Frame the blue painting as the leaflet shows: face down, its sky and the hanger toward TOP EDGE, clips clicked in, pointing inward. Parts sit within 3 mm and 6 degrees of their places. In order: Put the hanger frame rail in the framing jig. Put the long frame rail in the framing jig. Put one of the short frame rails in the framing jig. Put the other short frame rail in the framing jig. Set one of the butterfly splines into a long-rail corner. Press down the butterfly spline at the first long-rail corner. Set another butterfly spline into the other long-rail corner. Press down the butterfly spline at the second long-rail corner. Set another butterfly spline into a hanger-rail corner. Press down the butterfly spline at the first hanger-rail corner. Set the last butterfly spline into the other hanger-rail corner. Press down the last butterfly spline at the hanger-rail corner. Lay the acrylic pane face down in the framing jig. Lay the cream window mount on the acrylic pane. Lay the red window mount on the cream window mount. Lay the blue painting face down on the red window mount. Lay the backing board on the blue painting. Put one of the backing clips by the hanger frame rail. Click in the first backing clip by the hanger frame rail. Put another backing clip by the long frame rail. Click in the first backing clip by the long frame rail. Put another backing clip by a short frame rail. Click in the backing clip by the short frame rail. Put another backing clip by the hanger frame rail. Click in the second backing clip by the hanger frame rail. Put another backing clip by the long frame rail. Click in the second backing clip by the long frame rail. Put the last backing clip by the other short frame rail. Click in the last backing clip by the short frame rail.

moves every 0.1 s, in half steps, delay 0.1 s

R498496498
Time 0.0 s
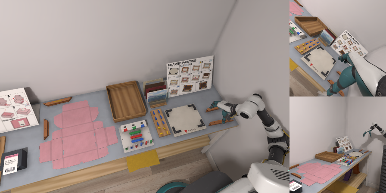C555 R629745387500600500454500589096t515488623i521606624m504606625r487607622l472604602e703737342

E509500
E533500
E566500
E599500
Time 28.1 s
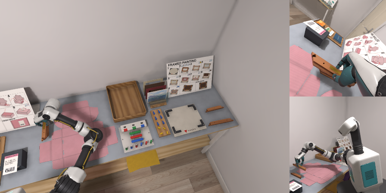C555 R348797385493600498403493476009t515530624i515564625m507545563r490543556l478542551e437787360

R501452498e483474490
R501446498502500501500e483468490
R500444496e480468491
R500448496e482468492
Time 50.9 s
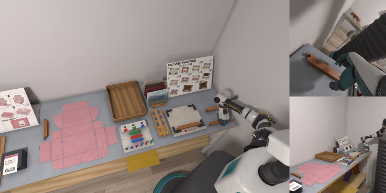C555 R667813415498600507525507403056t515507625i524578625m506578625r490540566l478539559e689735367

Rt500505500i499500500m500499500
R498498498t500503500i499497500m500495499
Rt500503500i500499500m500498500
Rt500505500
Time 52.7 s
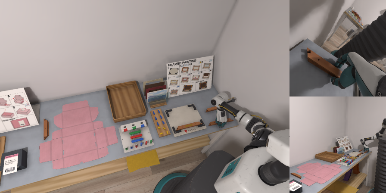C555 R667821414498600507525507403035t515522624i524572626m506572625r490540566l478539559e682742365

Rt500506500i500494500m500495500
Rt501505498i500498499m500499499r500500499
Rt501513495i499495497m500496497r500500497l501500498
Rt502519493i498491497m499492496
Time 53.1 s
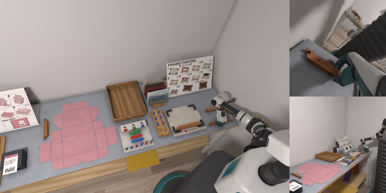C555 R667821414498600507525507403021t515529624i524565626m506565625r490540565l478539559e682742365

R498490500500502498500r500500497l501500497
R489454502502514498500t502517495i499490497m499491497r500500497
R477420506502528500500l500500498
R461434511500548502500r500500497l500500498
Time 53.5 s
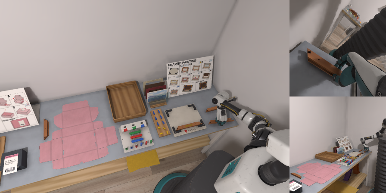C555 R665815415499600508518508402019t515530623i524565625m506564625r490540562l479539556e685739366

R448468517498566502500r500500497l500500498
R439488522498576500500
R437496521500576500500m500492497r500501497l500501498
R440496520500574500500
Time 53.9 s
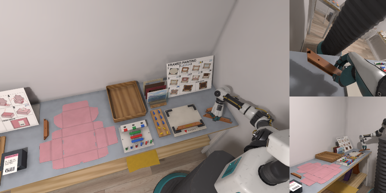C555 R656809418502600507476507403019t515530624i524564625m506564625r490540559l479540554e686733371

R442496520502574502500
R444496520502574502500r499501499l500501498
R444496520502574500500
R442496520502576500500
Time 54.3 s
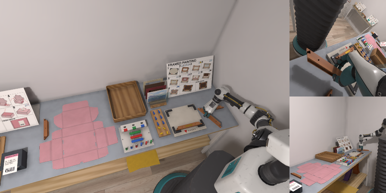C555 R641809424506600504423507437019t515530624i524564625m506564625r490541557l478541552e686732372

R440496520502574500500r500502499
R442496520502574500500
R440498520502576502500
R442498520502576502500
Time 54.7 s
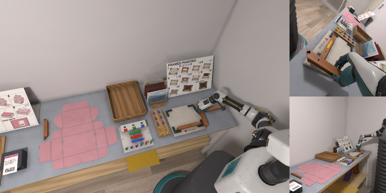C555 R629809428508600500401508488019t515530624i524564625m506564625r490543556l478541551e688733370

R440498520502576500500
R440496520502574498500
R439496522502574500500
R439496522504574501500
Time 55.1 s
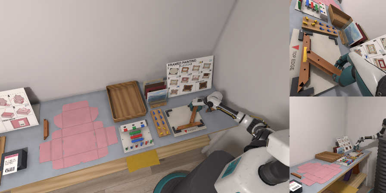C555 R618809432507600496407508537019t515530624i524564625m506564625r490543556l478541551e683743363

R439496522504576499500
R442498520502574498500
R444500519502572498500
R455504514502558498500
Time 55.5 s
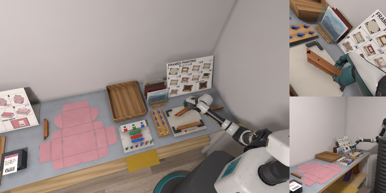C555 R605809437503600494441507581019t515530624i524564625m506564625r490543556l478541551e665756356

R468510511502540498500
R485512503502520498500
R496510499500508498500
R500506498
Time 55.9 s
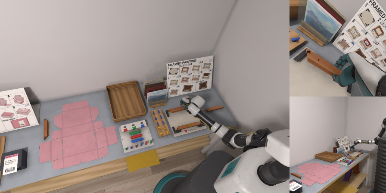C555 R598812440502600493470507595019t515530624i524564625m506564625r490543556l478541551e650760353

hold
R498498498502498498500
hold
R500496498
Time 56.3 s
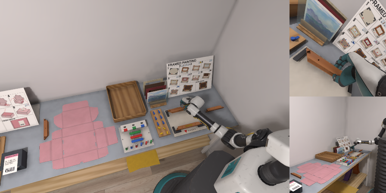C555 R598813440502600494470507595019t515530624i524564625m506564625r490543556l478541551e649760353

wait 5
R500496498
hold
hold
hold
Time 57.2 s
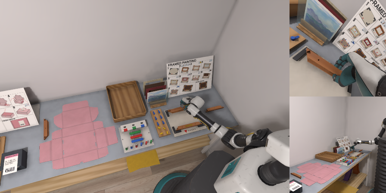C555 R598813440503600494470507595019t515530624i524564625m506564625r490543556l478541551e649761353

R503506492502504500500
R504514491
R503518492502502500500
R502514498
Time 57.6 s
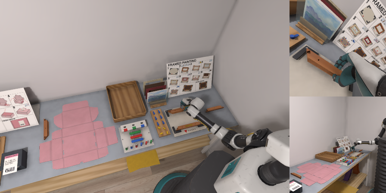C555 R599815439503600495472506596019t515530624i524564625m506564625r490543556l478541551e650761351

R504508501
R506500501
R504500501501500496500
R498502498501500492500
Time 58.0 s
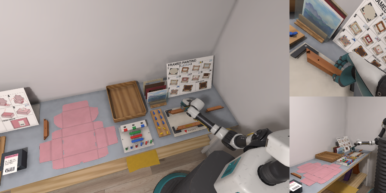C555 R600818439502600495472505596019t515530624i524564625m506564625r490543556l478541551e650761351

R496502497
R496500499
R496496501
hold
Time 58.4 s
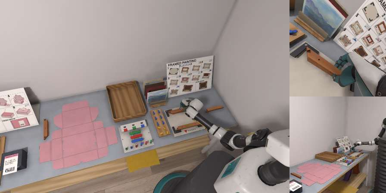C555 R599818440506600496472506596019t515530624i524564625m506564625r490543556l478541551e647761351

hold
R498498498
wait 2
Rt501513496i498493498m500494497
Rt500504499i499498499m500498499
Rt500499500i500501500m500501500
Rt500497500i501503500m500503500
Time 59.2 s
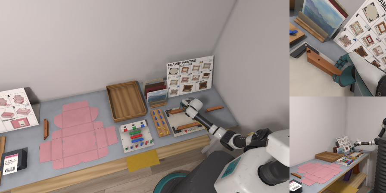C555 R599818440506600496472506596020t514529624i523564625m506564625r490543556l478541551e647761351

Rt500495500i501505500m500505500
Rt501491500i500509500m500509500r500498504l500500503
Rr500499504l500499503
Rr500498507l501498506
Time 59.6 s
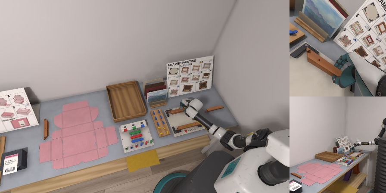C555 R599819440506600496472506596031t514524624i524569625m506570625r490542556l478541551e647761351

Rl500499504
Rr500500504l500500503
Rr500500502l500500502
R500494498r500500502
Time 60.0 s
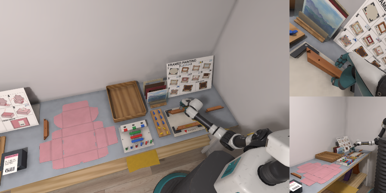C555 R599819440506600496472506596041t515519624i524574625m506575625r490541563l478540557e647761351

R500490498
R500482498r500500502l501500501
R504472499
R532460502502500500500
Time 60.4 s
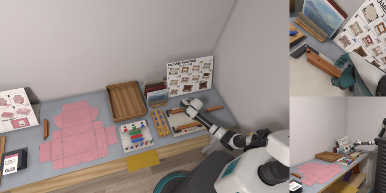C555 R599817440506600496472506596041t515519624i524574625m506575625r490541565l478539558e648761351

R564456503l500500501
R593468504502500502500
R608486507501500504500
R615496506501500504500
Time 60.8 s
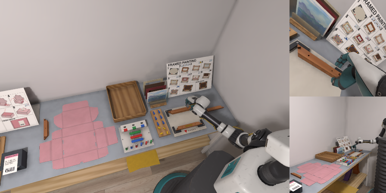C555 R608810441505600497472504596041t515519624i524574625m506575625r490541566l479540559e663758353

R613496506502500502500
R613496506502500502500
R612496508504500503500
R610498507504500503500
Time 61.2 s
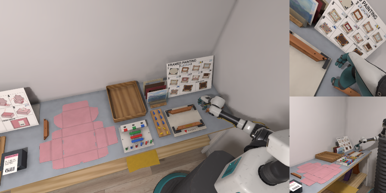C555 R637809443503600498472502596041t515519624i524574625m506575625r490541566l479540560e690742357

R605500506502498502500
R580508506
R548514502500500502500
R520516500
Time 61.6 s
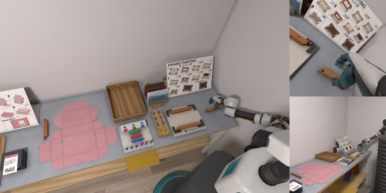C555 R657810445501600500471500596041t515519624i524574625m506575625r490541566l479540560e704724361

R504510499
R498504498
R498502498
hold
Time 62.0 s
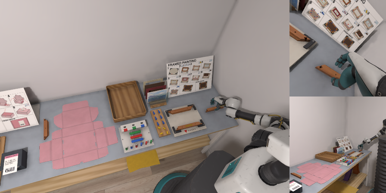C555 R662814445500600500472500596041t515519624i524574625m506575625r490541566l479540560e703726360

hold
hold
R496512499
R496528499500498500500
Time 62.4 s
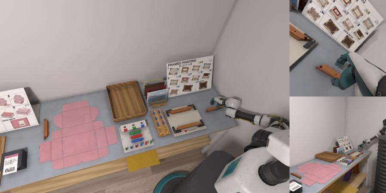C555 R662814445500600500472500596041t515519624i524574625m506575625r490541566l479540560e703727359

R498530498
R498520498502498498500
R498510500
hold
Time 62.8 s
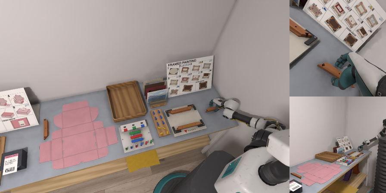C555 R661820445500600500470500596041t515519624i524574625m506575625r490541566l479540560e699734356

R498496498
hold
hold
R498498498498500500500t500505500i500495500m500495500
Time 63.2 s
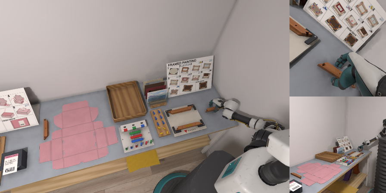C555 R661821445500600501470500595041t515519624i524574625m506575625r490541566l479540560e698735356

Rt500511500i500489500m500489500
R498498500i500489500m500489500
Rt500510500i500489500m500489500
Rt500502501i500496500m500501500
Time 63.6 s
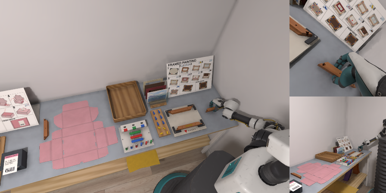C555 R661821445500600500470500595028t515525624i524567625m506568625r490541566l479540560e698735356

Rt500499500i500501500m500499499
Rt501508498i499498499m500496498r500500499l500500499
R496490497498498500500t502515495i499494498m500492497r500500497l500500497
R489454496488490498500t502519494i498490497m499491497l501500497
